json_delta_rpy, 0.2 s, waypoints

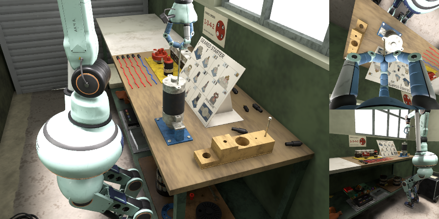R 267 -94 1170, -3 -2 -100, 1 100 -2, 4, tips 0 -10 132, 10 5 133, -8 5 133. Base. Camera -69 -933 1509, 26 79 -55, 95 -31 0

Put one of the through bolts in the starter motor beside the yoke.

{"arm": {"position": {"x": -1.7, "y": -2.1, "z": -4.0}, "rotation": {"roll": 0.8, "pitch": -1.4, "yaw": 0.0}, "grip": 0.06, "thumb": {"thumb_x": 0.0, "thumb_y": 16.0, "thumb_z": -13.4}, "index": {"index_x": -22.0, "index_y": -12.0, "index_z": -21.5}, "middle": {"middle_x": 22.0, "middle_y": -13.0, "middle_z": -22.5}}, "base": {"forward": 0.0, "left": 0.2, "turn_left": 0.0}}
